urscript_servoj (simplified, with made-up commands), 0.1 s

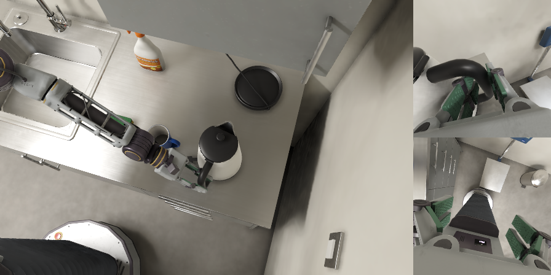R joints 137 23 -91 103 -44 97 -98, 352 23 1393, 0 0 -100, 0 -100 0, 112. L joints 17 106 -49 111 109 3 -12, 570 540 1042, 85 -15 -51, -15 -99 3, 27. Torso joints 433. Camera 689 383 2035, -14 29 -95, 95 30 -5
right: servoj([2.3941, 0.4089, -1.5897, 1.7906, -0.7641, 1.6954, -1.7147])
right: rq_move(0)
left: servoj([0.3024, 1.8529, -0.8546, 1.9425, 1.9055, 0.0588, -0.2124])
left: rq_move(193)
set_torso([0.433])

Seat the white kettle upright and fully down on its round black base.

right: servoj([2.3941, 0.4100, -1.5894, 1.7915, -0.7638, 1.6953, -1.7144])
left: servoj([0.2695, 1.8616, -0.8275, 1.9442, 1.9244, 0.0699, -0.2282])
left: rq_move(255)
